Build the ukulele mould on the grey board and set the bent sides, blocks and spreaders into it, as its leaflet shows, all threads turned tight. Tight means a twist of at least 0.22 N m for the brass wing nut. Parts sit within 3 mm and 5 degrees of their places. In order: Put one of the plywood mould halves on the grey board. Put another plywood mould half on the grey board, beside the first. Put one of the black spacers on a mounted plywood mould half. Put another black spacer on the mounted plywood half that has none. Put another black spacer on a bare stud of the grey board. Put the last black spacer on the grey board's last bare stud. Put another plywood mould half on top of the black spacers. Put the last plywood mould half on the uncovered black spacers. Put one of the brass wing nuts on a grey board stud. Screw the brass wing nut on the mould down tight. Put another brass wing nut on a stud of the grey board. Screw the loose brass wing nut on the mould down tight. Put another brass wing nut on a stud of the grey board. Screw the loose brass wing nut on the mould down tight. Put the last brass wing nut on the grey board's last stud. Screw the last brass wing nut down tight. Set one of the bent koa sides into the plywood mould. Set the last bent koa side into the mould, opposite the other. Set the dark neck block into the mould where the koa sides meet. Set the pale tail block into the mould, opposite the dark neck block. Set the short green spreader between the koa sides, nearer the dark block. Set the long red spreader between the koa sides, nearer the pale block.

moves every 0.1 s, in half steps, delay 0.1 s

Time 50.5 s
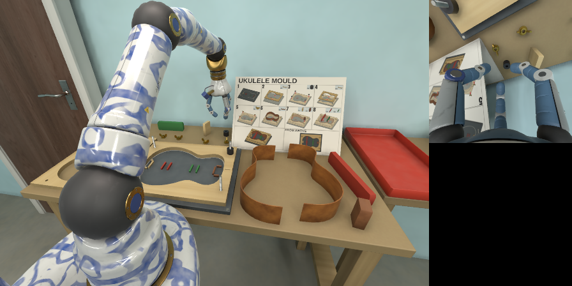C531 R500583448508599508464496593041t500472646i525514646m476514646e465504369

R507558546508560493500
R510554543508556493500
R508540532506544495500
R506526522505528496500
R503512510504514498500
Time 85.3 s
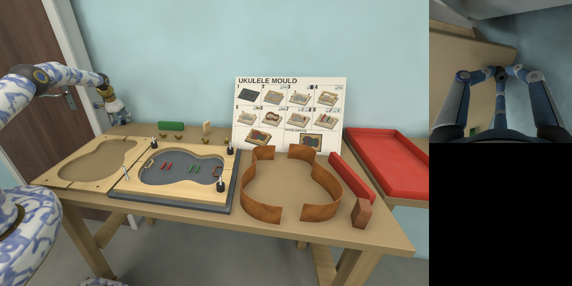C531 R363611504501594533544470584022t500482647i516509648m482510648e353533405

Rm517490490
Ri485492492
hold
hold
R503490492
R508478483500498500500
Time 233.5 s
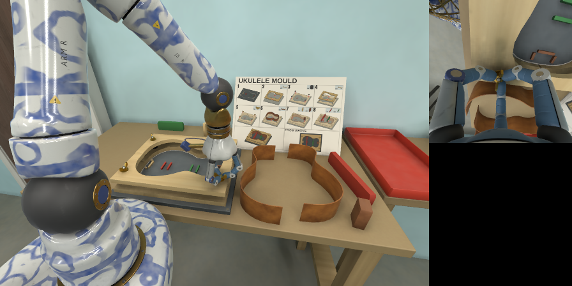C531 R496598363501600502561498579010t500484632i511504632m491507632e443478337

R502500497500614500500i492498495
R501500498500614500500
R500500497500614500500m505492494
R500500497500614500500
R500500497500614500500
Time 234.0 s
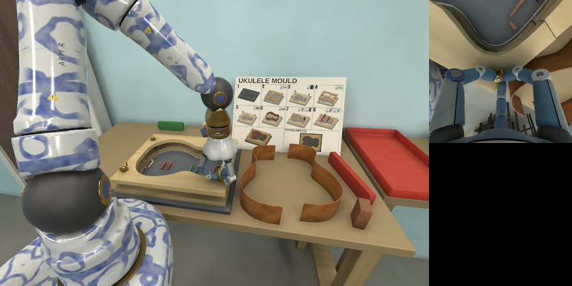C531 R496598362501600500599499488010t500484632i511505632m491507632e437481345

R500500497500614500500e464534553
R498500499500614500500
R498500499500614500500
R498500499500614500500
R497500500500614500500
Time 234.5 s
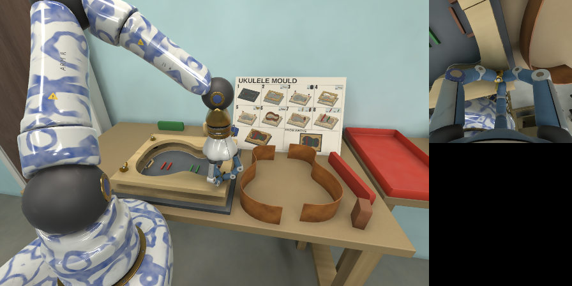C531 R496598361500600499531499405010t500484632i510505632m490507632e427492360

R499500502500614500500
R499500502500600500500
R499498502498558499500i492497496m506491494e485530526
R499498502500520500500
R502500501500502500500
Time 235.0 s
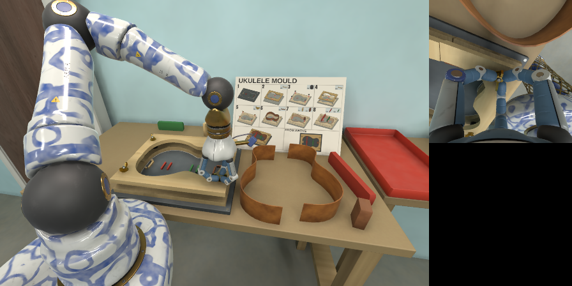C531 R495598361500600499465499406010t500485632i510506633m490508632e422500368

R502500501
Rt500504497i495498497m505494496
Rt500501499i499499499m501498499
R500498500t500499500i501500500m500501500
R500490500t500498500i501501500m499501500
R500482500500494500500t500498500i502501500m498500500
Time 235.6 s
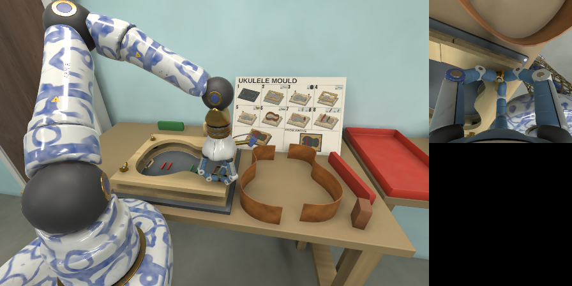C531 R495598361500600499465499406013t500484632i511506633m489509633e422500368

R498472499500480500500t500497500i502501499m498500499
R497470498499460502500t500493500i508505499m492503499
R495476496499432502500t500488501i512507500m487506500
R495484494502408501500t500486504i515509502m484508502
R493490492502392501500t500486509i516509509m483509509
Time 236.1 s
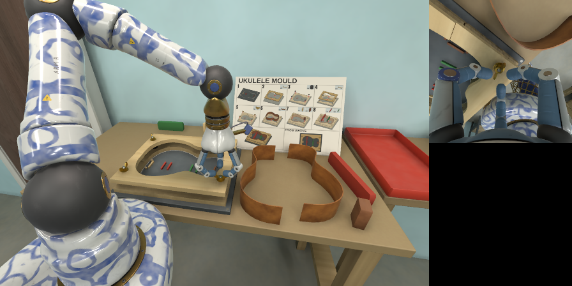C531 R494592361500600499501499400032t500474632i520511633m480512632e421494362

R493494490499386502500t500484513i517510514m484509514
R493498492499386502500t500483510i516509511m485508511
R493498492500386500500t500481506i516509506m484509506e527460435
R493498492502386501500t500482502i515508502m485508502e528464434
R492498494502386501500t500489500i511506500
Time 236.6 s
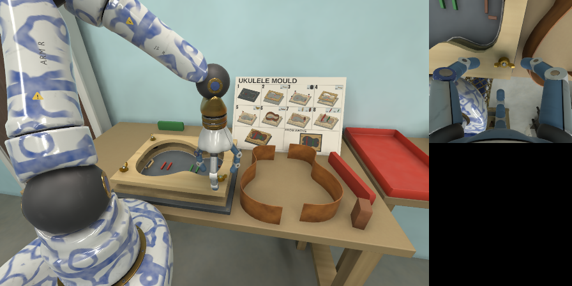C531 R493591359500600499586500449086t500448647i544525647m456526646e428481345

R493498492499386502500
R493496492500386500500t500499500
R493496492500386500500
R493496492500386500500
R492498491499386502500
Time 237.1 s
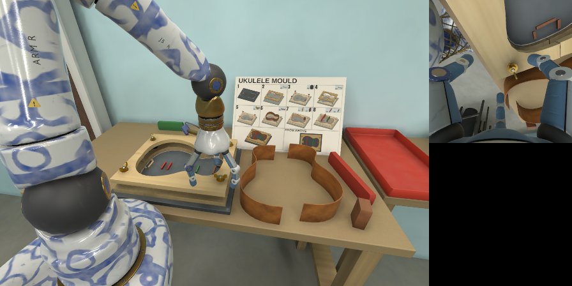C531 R491590357500600500587500549105t500440647i552530646m448530647e437475327

R490498493499386502500
R493498492500386500500
R493498492502386501500
R493498492500390500500
R492498494500402500500
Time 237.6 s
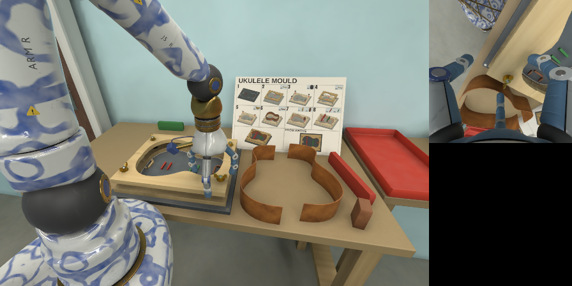C531 R489590355500600501503499600105t500440647i553530646m448530647e442473317

R495498496500428500500
R497498498499454502500
hold
R500500500500494500500
hold
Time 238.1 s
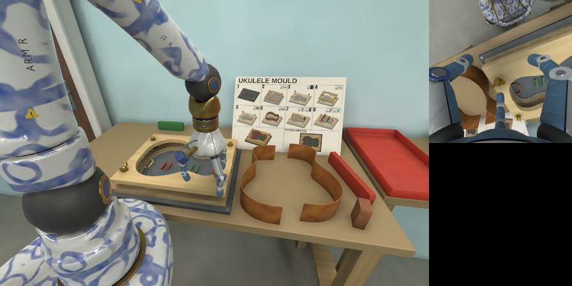C531 R488589354500600500457500590105t500440647i553530646m448530647e443473314

hold
R496510502
R492520501
R494522501
R501516498e491504531
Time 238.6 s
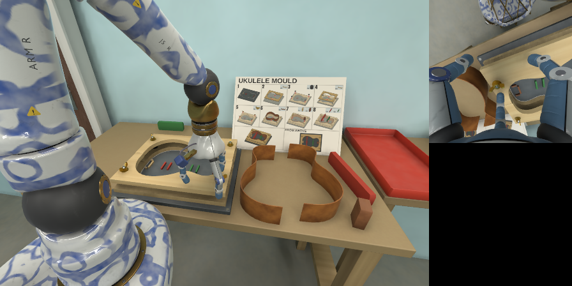C531 R487592354500600500457500590105t500440647i553530646m448530647e442473316

R510510493e494504528
R519504489
R521500483
R515500477
R506500472
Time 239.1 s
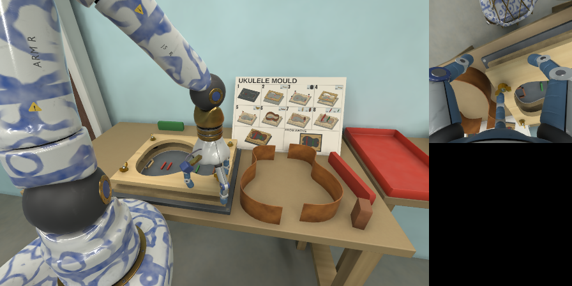C531 R490594351500600501457499590105t500440647i553530646m448530647e441474322

R499500472
R491500473
R483500477m503495500
R476500482m505494500
R472500491
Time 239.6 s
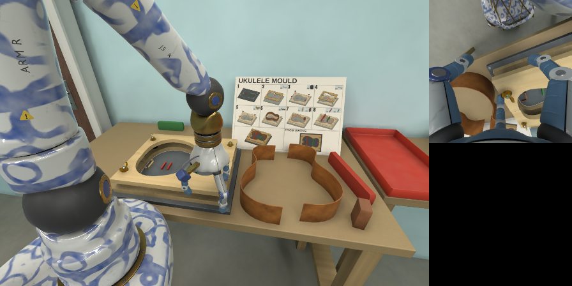C531 R489594345500600501457499590108t500440647i553530646m443532646e443473312

R472500501m507496500
R473500509m507498501
R478500519m506500501
R482500524m505501501
R491500528m504503500
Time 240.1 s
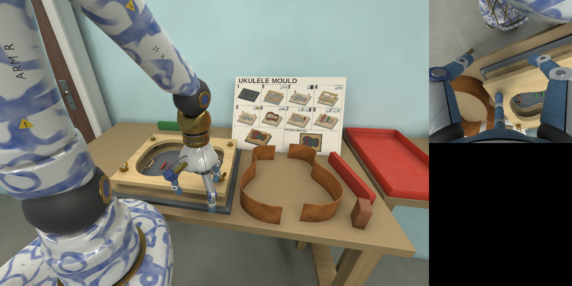C531 R482594347500600500457500590102t500440647i553530646m449525647e444473305

R500498530m502505500
R509500527m500506500
R517500523m498507500
R525500517m496506500
R528500509m494505500e487506550
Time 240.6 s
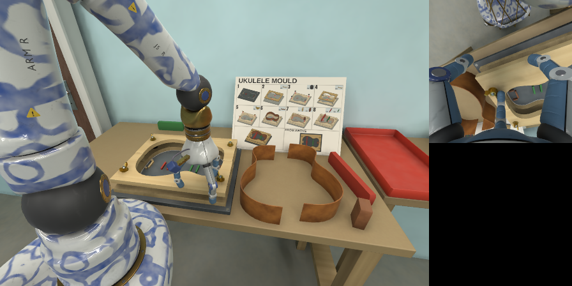C531 R484594353500600500457500590101t500440647i553530646m454529647e442473314

R530500498m492503500e491506541
R527500491m492503499
R523500483m492502499
R518500476
R509500472
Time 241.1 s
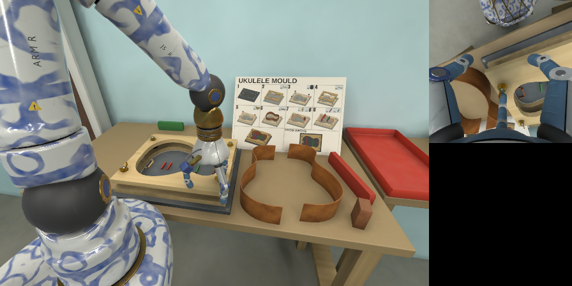C531 R490594352500600501456499590106t500440647i553530646m449537646e441474323

R500500470m496494500
R491500473m498492500
R483500477m501492501
R475500483m504491501
R472500491m506492501
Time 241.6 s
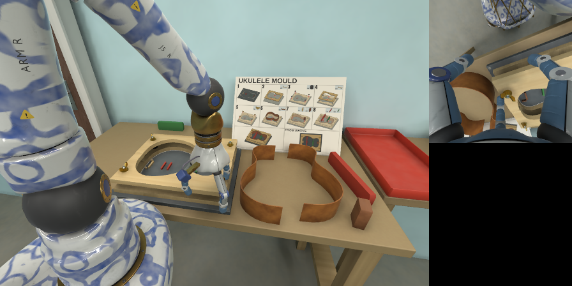C531 R489594345500600501456499590110t500440647i553530646m440534645e443473313

R472500501m509493501
R473500509m510495501
R477500517m509496501
R482500524m507498501
R491500528m506503501
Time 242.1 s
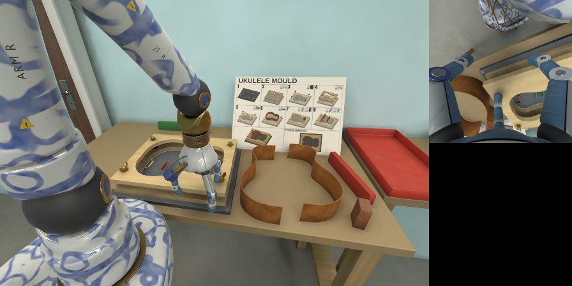C531 R482594347500600500457500590103t500440647i553530646m447523646e445473304

R500500530m504505501
R509500527m502508500
R517500523m498507500
R525500517m497508500
R528500509m494508499e484506553
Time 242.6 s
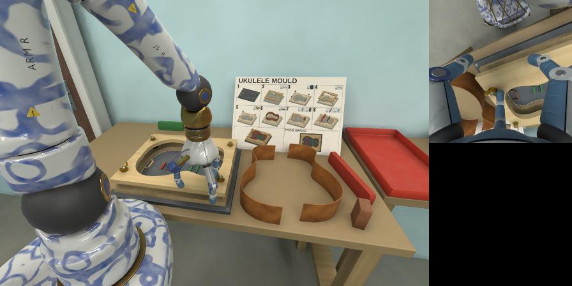C531 R484594353500600500457500590099t500440647i553530646m455526647e442473315

R530500498m492507499e488506541
R527500491m491504499
R523500483m491503499
R519500479
R511500483
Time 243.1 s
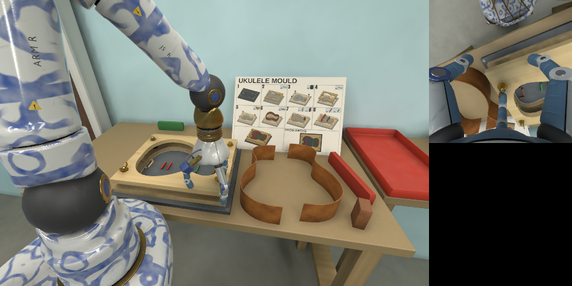C531 R490594352500600501456499590106t500440647i553530646m449537646e440474324

Rm496497500
Rm498495500
Rm499494501
Rm500492501
Rm501491501
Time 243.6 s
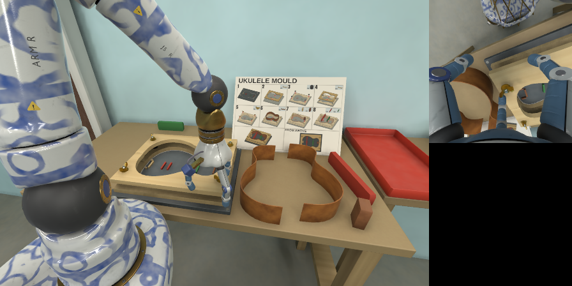C531 R491594350500600501456499590109t500440647i553530646m445537646e441474323

Rm501490501
R501500496m502491500
R498500486
R495500476m503494500
R488498473m504497501
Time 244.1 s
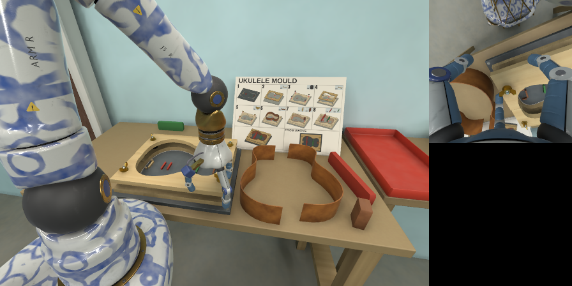C531 R491594348500600501456499590106t500440647i553530646m444528646e441474322

R480500477m505497501
R474500485m505498501
R471500495m504502500
R472500504m501505500
R474500510
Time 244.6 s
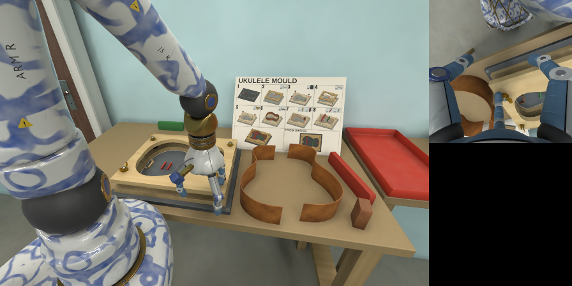C531 R486594344500600501457499590103t500440647i553530646m449525647e445473306

R478500519m499504500
R485500523
R494500528
R502500527
R510500526
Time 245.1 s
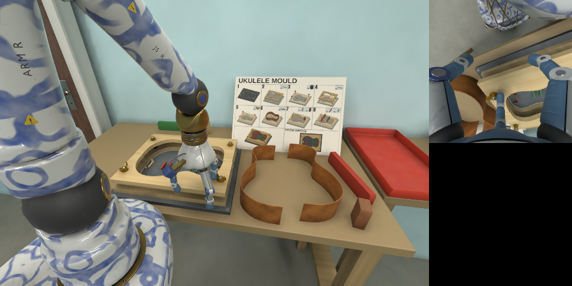C531 R482595351500600500457500590104t500440647i553530646m449529647e444473310

R519498522e474502563
R525498517m497502499
R528500509m495503499
R531502499m494502499
R529500489m493502499
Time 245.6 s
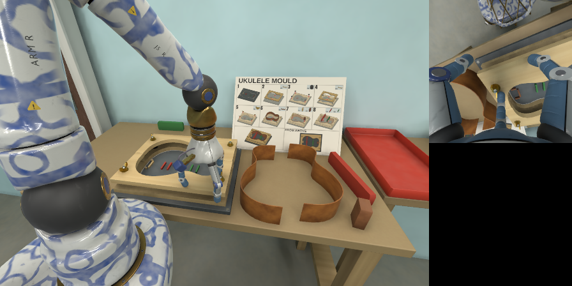C531 R488595354500600500456500590103t500440647i553530646m451531647e439474324

R523500480
R517500475m494499500
R508500470m495497500
R499500472m498495500
R488500473m500493500
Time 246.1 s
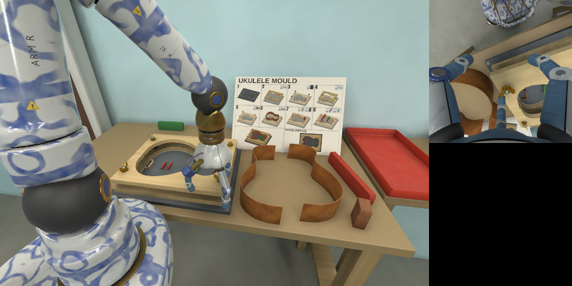C531 R491595348500600501456499590109t500440647i553530646m443535646e441474323

R480500477m503493501
R475500483m505493501
R473500492m507494501
R472500504m509495501
R471500511m509496501
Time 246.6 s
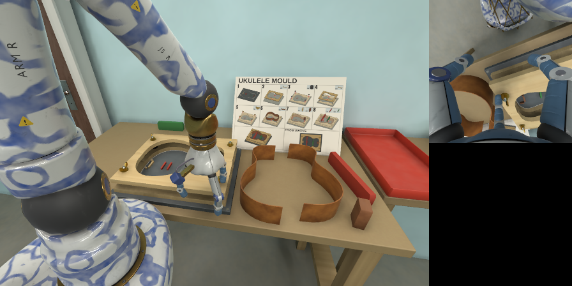C531 R486595344500600501457499590108t500440647i553530646m441528646e445473306

R477500517
R483500522m506499501
R494500528m504502501
R501500528m503504501
R509500527m501506500
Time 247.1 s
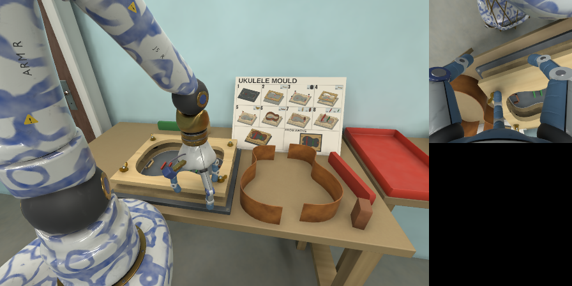C531 R482595350500600500457500590100t500440647i553530646m451521647e444472310

R519500525m498508500
R525500517m497510500
R528500509m494510499e483508555
R530500498m492508499e491508541
R529500489m491505499
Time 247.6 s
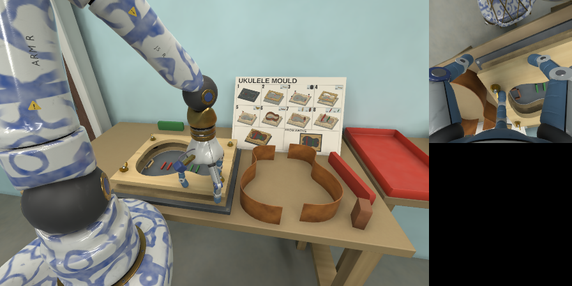C531 R487595354500600500456500590102t500440647i553530646m454532647e439474323

R525500481m492504499
R517500475
R506500472m495499499
R501496473m497496500
R498488483m499493500
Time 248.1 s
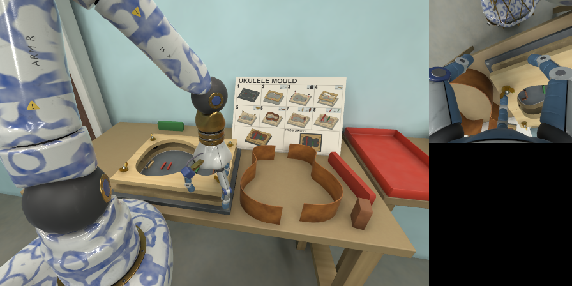C531 R491595348500600501456499590110t500440647i553530646m444541645e441474322

R500480497m502492501
R503476520m504491501
R504478538m504490501
R503486548m502495501
R503492545m502499501
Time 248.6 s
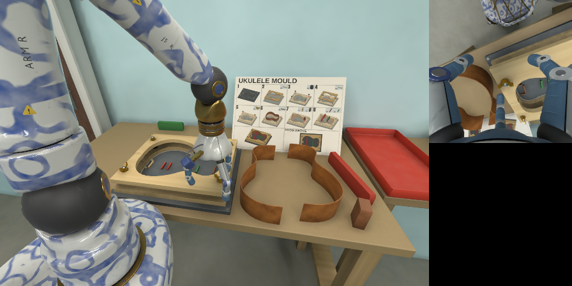C531 R491590352500600500457500590105t500440647i553530646m446530646e441473317

R502498527
Rm501501500
hold
hold
R503500502500496500500t500503500i496498500m502499500
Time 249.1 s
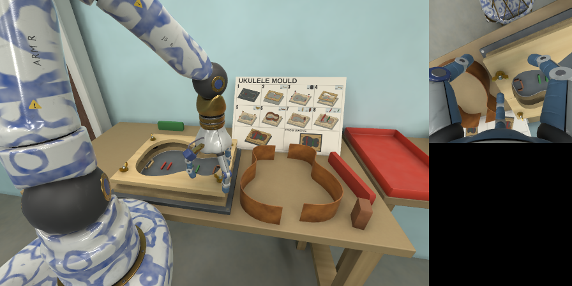C531 R492589357500600500457500590105t500440647i553530646m448530647e439474325

R505502506500492500500t500508500i492495500m507496500
R509504515500486500500t500511500i489494500m510494500
R512506517500480500500t500509500i489494500m510494500
R514510518500478500500t500506500i489494497m510494498
R512514517500480500500t500504500i489494493m511494494
